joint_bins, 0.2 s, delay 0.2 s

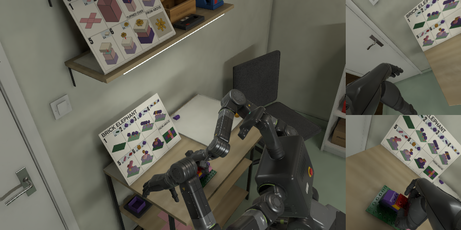R joints 148 -2 -93 100 89 -95 112, 475 102 846, 0 0 -100, 97 -22 0, 23, tips 16 20 107, 16 73 108, 6 43 74, -10 40 65, -21 39 59. L joints 147 69 -69 93 90 -108 24, 500 412 1015, 0 0 -100, -100 0 0, 96, tips 15 12 123, 21 -106 124, 4 -106 125, -13 -107 122, -28 -104 102. Torso joints 54. Base. Camera 78 1090 2001, 36 -71 -61, -91 -41 -7

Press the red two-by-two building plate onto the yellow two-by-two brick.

132 127 133 127 132 124 127 61 128 128 128 128 128 128 128 128 128 128 128 128 128 128 128 128 128 128 128 128 128 128 255 128 128 128 128 128 128 128 128 128 128 128 128 128 128 128 128 128 128 128
